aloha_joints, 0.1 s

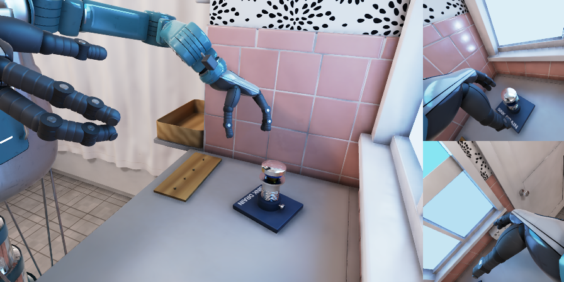R joints 40 -6 -31 134 -8 -109 112, 476 -20 395, 57 75 -33, 67 -66 -34, 96, tips 15 -12 123, 21 106 124, 4 106 125. L joints 68 68 -70 117 37 -80 109, 517 358 214, 28 -19 -94, -63 -78 -2, 80, tips 15 1 124, 24 -94 125, 6 -95 125. Torso joints 372. Base. Camera 695 -228 469, -38 82 -43, 90 43 3
[1.184, 1.181, -1.228, 2.038, 0.650, -1.392, 1.899, 0.83, 0.015, 0.001, 0.124, 0.024, -0.094, 0.125, 0.006, -0.095, 0.125, 0.702, -0.106, -0.546, 2.340, -0.132, -1.899, 1.950, 1.00, 0.015, -0.012, 0.123, 0.021, 0.106, 0.124, 0.004, 0.106, 0.125, 0.372, 0.000, 0.000, 0.000]

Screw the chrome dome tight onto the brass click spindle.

[1.187, 1.233, -1.234, 2.144, 0.638, -1.429, 2.077, 0.84, 0.015, 0.001, 0.124, 0.024, -0.094, 0.125, 0.006, -0.094, 0.126, 0.703, -0.106, -0.546, 2.340, -0.133, -1.900, 1.950, 1.00, 0.015, -0.012, 0.123, 0.021, 0.106, 0.124, 0.004, 0.106, 0.125, 0.371, 0.000, 0.000, 0.000]
